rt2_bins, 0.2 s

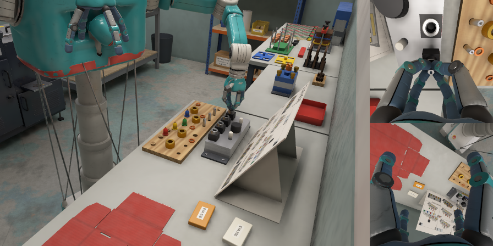R 416 -199 1242, 0 0 -100, 0 100 0, 126, tips 0 -73 123, 72 0 123, 0 72 123, -72 0 123. L 442 358 905, 0 -1 -100, -48 -88 1, 7, tips 0 8 122, 9 0 123, 0 -12 123, -11 0 123. Base. Camera 1009 -571 1434, -57 65 -50, 73 68 6

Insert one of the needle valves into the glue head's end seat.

0 128 128 128 128 128 128 0 128 128 128 128 128 128 128 128 128 128 128 128 128 128 124 128 128 128 255 128 128 128 128 128 128 128 128 128 128 128 128 128 128 128
